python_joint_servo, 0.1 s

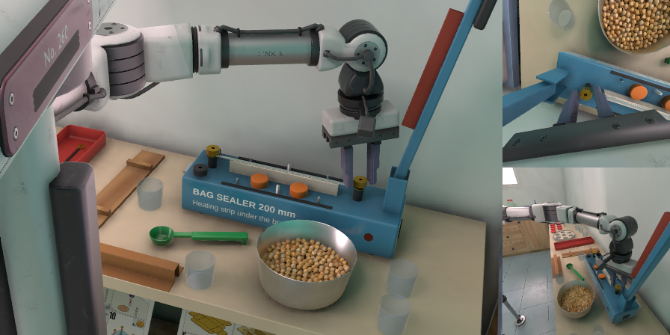R joints 11 88 87 69 -90 -85 86, 673 -485 113, -3 -14 -99, -24 96 -13, 29. Torso joints 611. Base. Camera -300 -310 710, 85 0 -52, 4 -100 7
arm.servo_j([0.198, 1.537, 1.516, 1.209, -1.572, -1.480, 1.495])
arm.gripper.move(0.029)
torso.move(0.611)
base.move(0.000, 0.000, 0.000)

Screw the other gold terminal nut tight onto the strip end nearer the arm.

arm.servo_j([0.199, 1.559, 1.527, 1.209, -1.594, -1.479, 1.026])
torso.move(0.605)
